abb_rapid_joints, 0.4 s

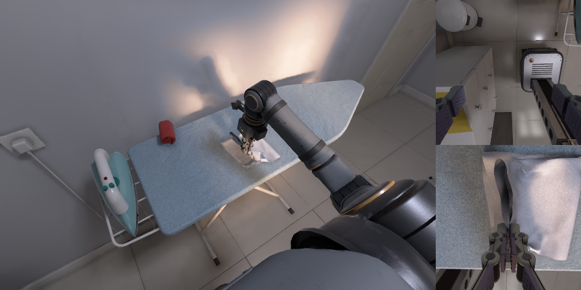R joints 8 39 107 42 -106 12, 458 -361 935, 8 0 -100, 0 -100 0, 2. L joints 0 137 117 134 -71 19, 402 337 1197, 0 0 -100, 0 -100 0, 106. Torso joints 771. Camera 119 -40 1501, 54 -33 -77, -52 -85 0
T_ROB_R: MoveAbsJ [7.6,39.4,107.4,41.5,-105.9,11.6], vmax, fine, tool0;
T_ROB_R: g_MoveTo 2.3;
T_ROB_L: MoveAbsJ [0.4,137.3,117.0,134.1,-70.9,19.0], vmax, fine, tool0;
T_ROB_L: g_MoveTo 106.0;
Set_torso [771.2];

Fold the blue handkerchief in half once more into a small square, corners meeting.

T_ROB_R: MoveAbsJ [7.9,41.1,107.3,43.4,-105.8,11.9], vmax, fine, tool0;
T_ROB_R: g_MoveTo 5.6;
